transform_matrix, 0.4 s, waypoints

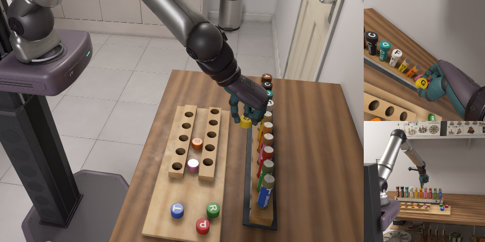R 663 -133 170, 0 0 -100, 100 -1 0, 16, tips 15 24 124, 15 67 126, 7 44 69, -10 41 61, -22 40 55. Base. Camera 613 -753 685, -14 74 -65, 98 18 -1
matrix: 0.012 1.000 0.002 0.663 1.000 -0.012 0.001 -0.133 0.001 0.002 -1.000 0.170; gripper: 0.016; thumb: 0.015 0.024 0.124; index: 0.015 0.067 0.126; middle: 0.007 0.044 0.069; ring: -0.010 0.041 0.061; little: -0.022 0.040 0.055
base: 0.000 0.000 0.000

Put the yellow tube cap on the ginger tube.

matrix: 0.012 1.000 0.002 0.718 1.000 -0.012 0.000 -0.065 0.000 0.002 -1.000 0.170; gripper: 0.001; thumb: 0.015 0.029 0.123; index: 0.016 0.060 0.124; middle: 0.007 0.044 0.068; little: -0.021 0.040 0.055
